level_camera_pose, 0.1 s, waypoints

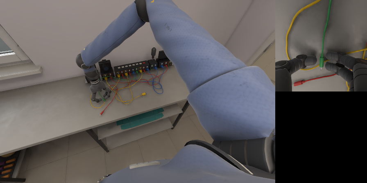R -280 695 522, 7 100 -7, 76 -1 65, 20, tips 0 -22 159, 15 21 160, -15 21 160. Base. Head -19 49. Camera 709, 0 76 66, 100 0 0
R430674381507600493576499565020t500500500i500500500m500500500 B500500500 E500500

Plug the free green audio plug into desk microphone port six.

R430676380507600493576499565021 E502500
